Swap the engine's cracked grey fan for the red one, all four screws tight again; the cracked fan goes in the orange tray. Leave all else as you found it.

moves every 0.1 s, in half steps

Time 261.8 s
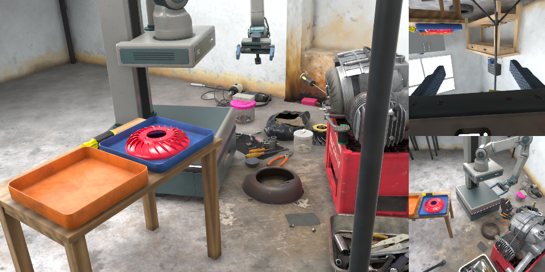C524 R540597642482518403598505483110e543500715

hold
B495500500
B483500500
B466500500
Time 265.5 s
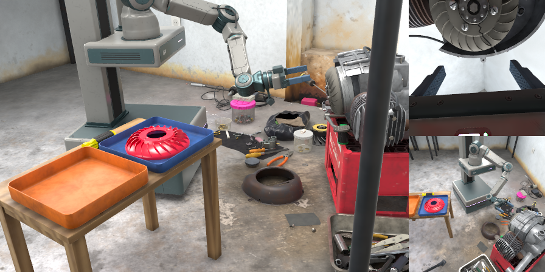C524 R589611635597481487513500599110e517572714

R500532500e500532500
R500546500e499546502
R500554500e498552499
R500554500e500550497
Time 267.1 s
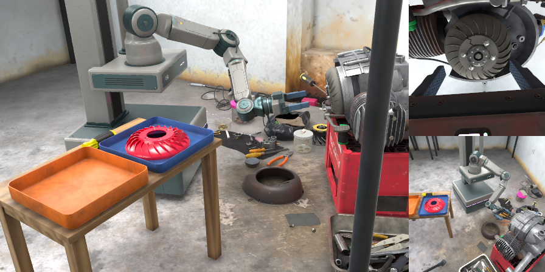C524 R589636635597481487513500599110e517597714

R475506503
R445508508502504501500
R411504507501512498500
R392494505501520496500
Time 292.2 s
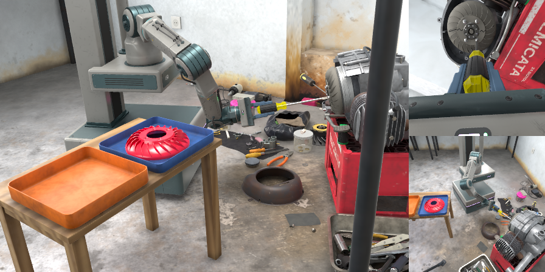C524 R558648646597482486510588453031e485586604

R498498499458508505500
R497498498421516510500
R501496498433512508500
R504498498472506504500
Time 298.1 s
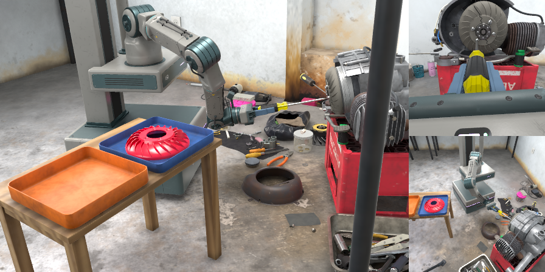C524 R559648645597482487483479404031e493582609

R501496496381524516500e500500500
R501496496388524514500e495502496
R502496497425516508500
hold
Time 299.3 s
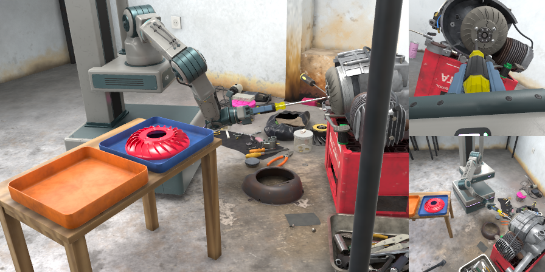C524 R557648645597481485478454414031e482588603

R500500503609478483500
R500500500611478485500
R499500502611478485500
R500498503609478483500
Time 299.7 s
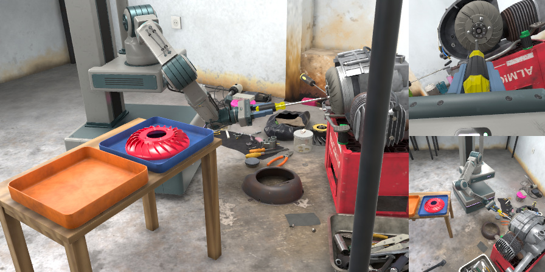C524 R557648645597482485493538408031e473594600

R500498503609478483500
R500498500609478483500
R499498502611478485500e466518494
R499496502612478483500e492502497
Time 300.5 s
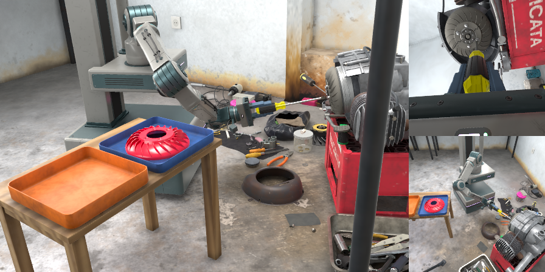C524 R557647646597481486521596519031e466598599

hold
hold
hold
R500502500
R501504498
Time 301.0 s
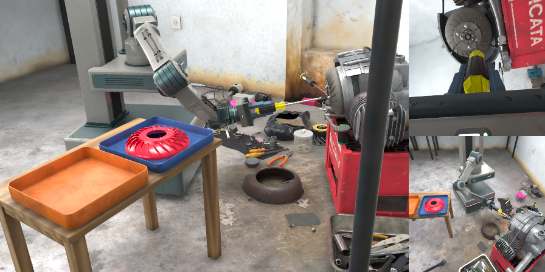C524 R557648646597481486521596519031e466598599

R501504498
hold
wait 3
R503498500
R506498499
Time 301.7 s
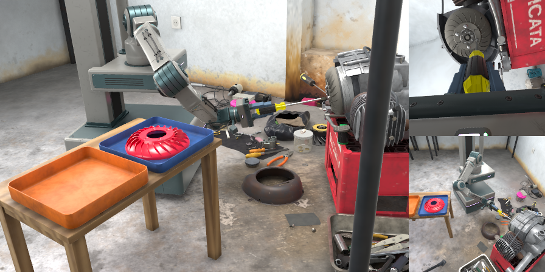C524 R557648645597481486521596519031e466598599

R507498498
R507498498502500501500
R507498498
R500500500500500500500
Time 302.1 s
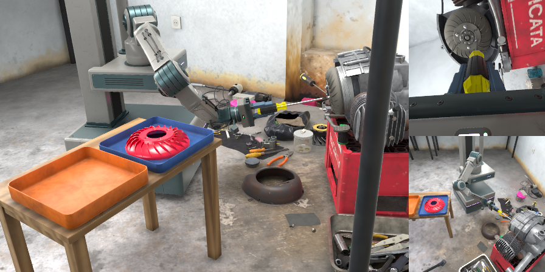C524 R558648645597481486521596520031e467598599

hold
hold
hold
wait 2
R498498499545492494500
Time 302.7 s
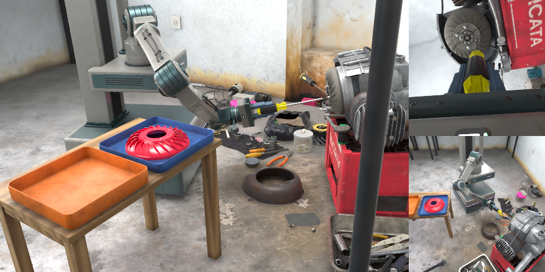C524 R558648645597481486521596520031e467598599

R498500496580484489500e490502497
R501498496567488492500e504492498
R504498498526494495500
hold
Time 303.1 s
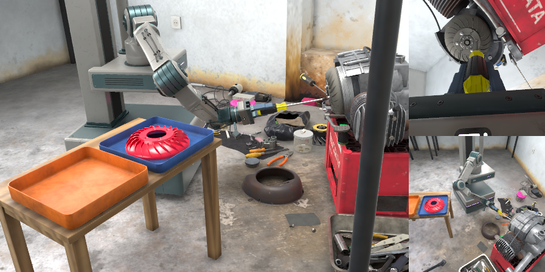C524 R558648645597482486523580556031e466598599

R503498502
hold
R504496505
hold
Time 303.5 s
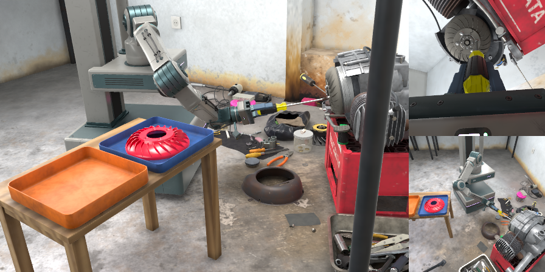C524 R558648645597482485523579556031e466598599

R504496505
R504498505
R504496505
R504498505
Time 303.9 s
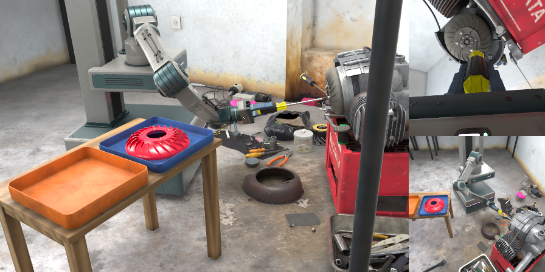C524 R558648646597482485524579556031e466599599

hold
R506498499
R507498491
R507498491
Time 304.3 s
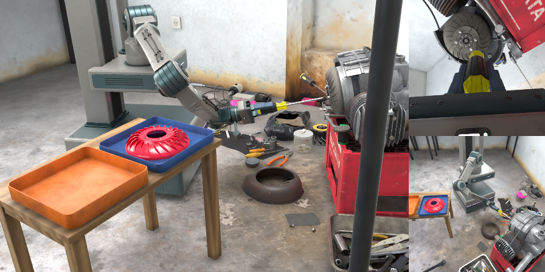C524 R558648646597482486523579556031e467598599

hold
R509498495
hold
hold
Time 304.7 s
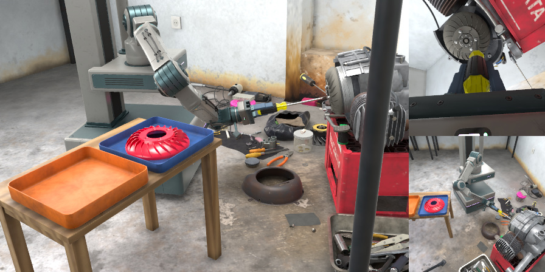C524 R558648646597481487523579556031e467598599

R501498498
R494498501
hold
hold
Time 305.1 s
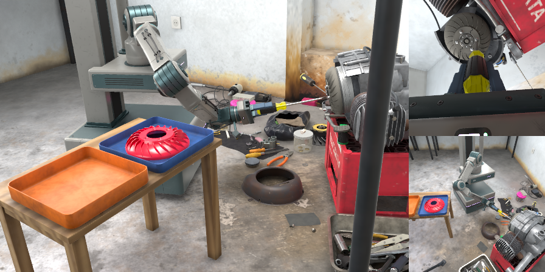C524 R558648646597482486523579556031e466598599

R502500501
hold
R504500501
R504498498
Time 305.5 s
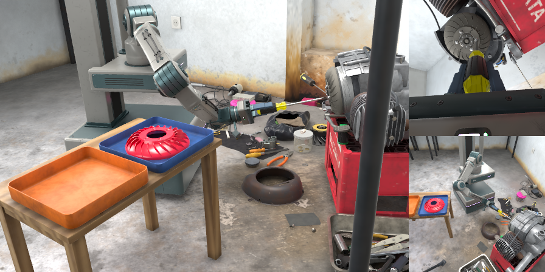C524 R558648646597482486523580556031e466598599

R504498498
R504498495
R502500494
R502500494
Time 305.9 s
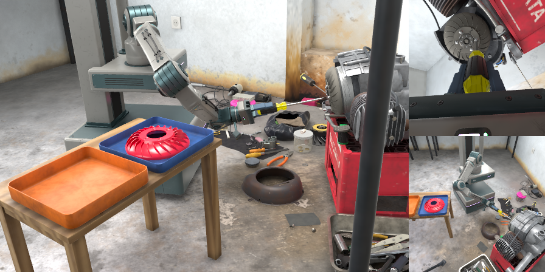C524 R558648645597481487523580556031e466598599

R502500494
R502500494
R502500491
hold
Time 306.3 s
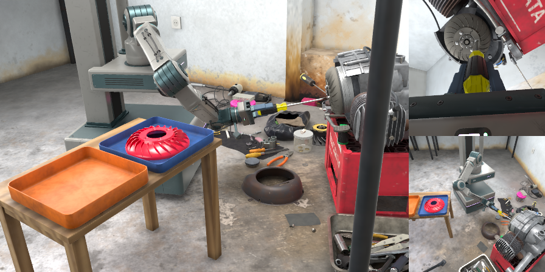C524 R558648645597481487523580556031e466598599

R504498498
R508496503
R506496505
hold
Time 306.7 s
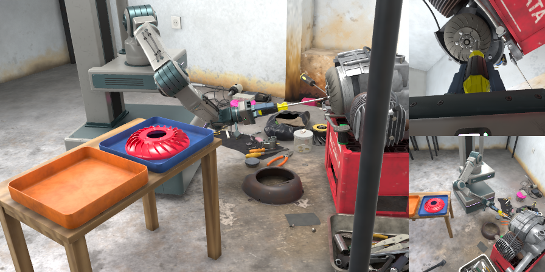C524 R559648645597482486523580556031e467598599

hold
R504498501458508505500
R503500502415516512500
R503500502391522517500
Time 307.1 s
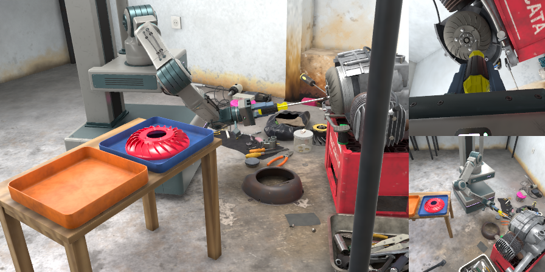C524 R559648645597482486522592531031e470596599

R503500502388522517500
R503500500388520517500
R504502498388520517500
R504502498388520517500
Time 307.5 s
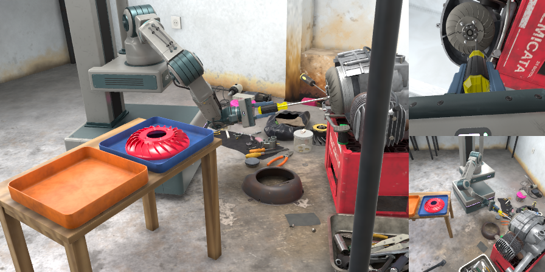C524 R559648645597481486510589456031e480590602

R503502500388522517500
R502500497388522517500
R502500497388520517500
R502498497387520518500e540474523
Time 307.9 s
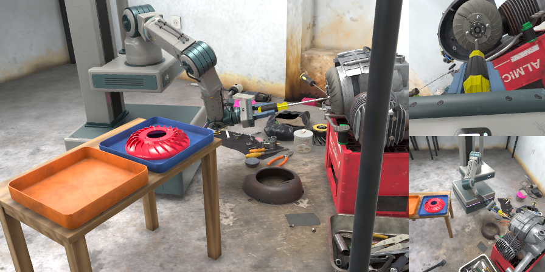C524 R559648645597481486493533406031e491584608

R502498497387522518500e518482509
R502496497388522517500e508490503
R502496497388522517500e503492500
R503496500388522517500e502498501
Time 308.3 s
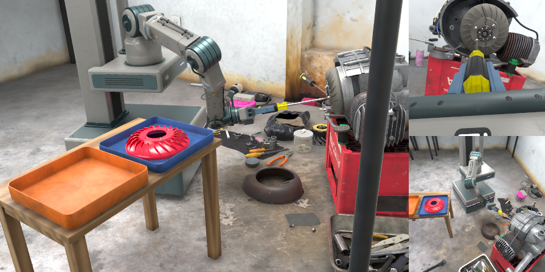C524 R559648645597482486479457412031e494582609

R503496500395520515500e503498502
R503496500430514509500e502498501
R501498498
R494500501e491504493
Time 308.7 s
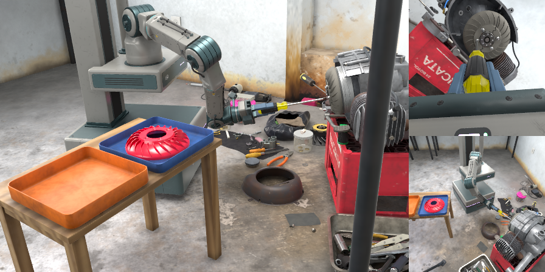C524 R559647645597482486477419446031e494581609

R487500500507498498500e478512486
R488500503546492493500e458524475
R494500501591484487500
R500500500619478484500
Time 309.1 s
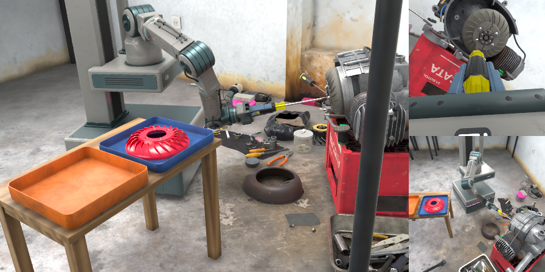C524 R557648645597482485477432430031e487585605

R500500500624476480500e448528475
R502498501624476480500
R502498501623476482500
R500498500625476483500
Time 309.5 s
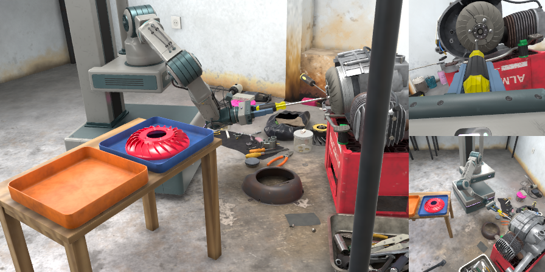C524 R558648645597482485490523403031e476591601

R500500500626476481500
R500500500624476480500
R500498500624476480500
R500500500623474482500e475512496
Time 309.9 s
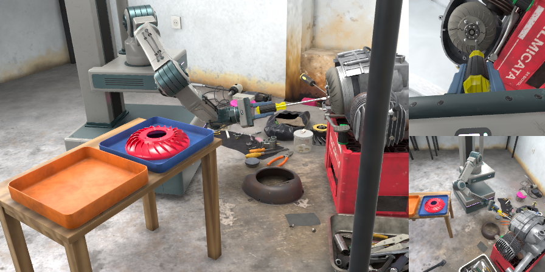C524 R558648645597482485508584446031e465598599

R500500500625476483500e488504499
R500498500623476482500e500498500
R500500500619478484500e510494500
R503498500585484488500e514490501
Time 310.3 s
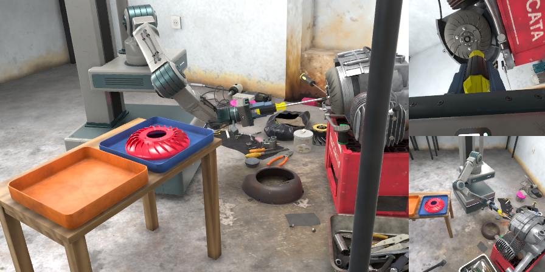C524 R558648645597482486522589539031e465598598

R506498499546490493500
R504498501518496496500
R503500502
R504498505
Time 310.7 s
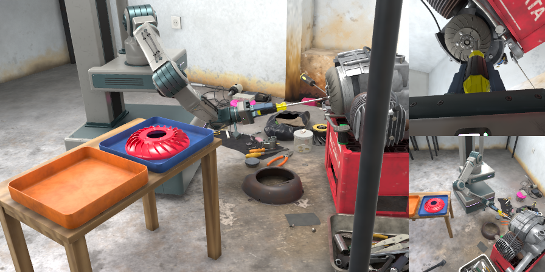C524 R558648645597482486523578559031e465598599

R504496505
R504496505
R504496505
R501498506
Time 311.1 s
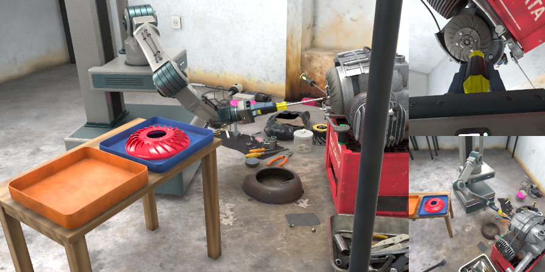C524 R558647646597482485523578558031e466598599

R501498506
R504498501
R506498495
hold
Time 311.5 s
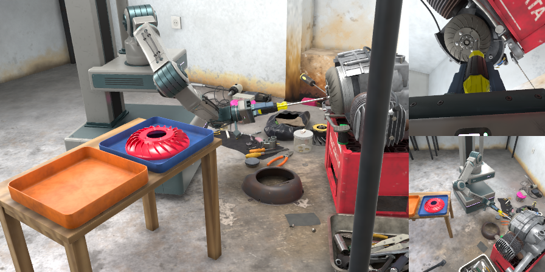C524 R559647646597482485523578558031e466599599

hold
hold
R503500500458508505500
R503502500413516511500
